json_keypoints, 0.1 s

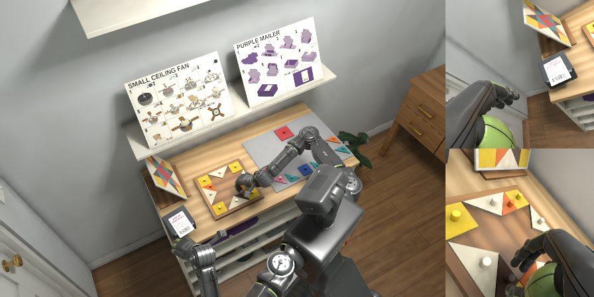R 453 -36 875, 1 3 -100, 100 7 1, 24, tips 15 28 125, 24 66 126, 7 67 125, -10 42 61, -22 40 55. L 310 399 1123, -1 -1 -100, -100 0 1, 96, tips 15 12 123, 21 -106 124, 4 -106 125, -13 -107 122, -28 -104 102. Base. Camera -173 638 2400, 46 -41 -79, -72 -70 -5
{"right": {"points": [452.5, -40.1, 995.2, 431.6, -37.8, 875.1, 475.1, -35.0, 875.5], "thumb": [15.2, 28.1, 124.9], "index": [24.0, 66.4, 126.0], "middle": [6.7, 67.2, 125.4], "ring": [-9.7, 42.0, 60.9], "little": [-21.6, 39.7, 54.6]}, "left": {"points": [310.8, 400.4, 1243.5, 251.8, 399.4, 1123.9, 367.8, 399.5, 1123.0], "thumb": [15.0, 12.0, 123.1], "index": [21.1, -105.7, 124.2], "middle": [4.0, -106.2, 125.3], "ring": [-12.5, -106.9, 121.5], "little": [-28.1, -104.4, 102.2]}, "base": [0.0, 0.0, 0.000]}

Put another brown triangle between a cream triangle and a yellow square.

{"right": {"points": [450.7, -64.3, 1012.7, 430.1, -62.1, 892.6, 472.9, -59.5, 893.0], "thumb": [15.3, 27.2, 124.9], "index": [23.6, 66.4, 125.5], "middle": [6.7, 66.3, 125.4], "ring": [-10.7, 42.0, 63.1], "little": [-21.4, 39.4, 58.1]}, "left": {"points": [310.6, 400.7, 1243.4, 251.8, 399.7, 1123.8, 367.8, 399.8, 1123.0]}, "base": [-0.1, 0.0, 0.000]}
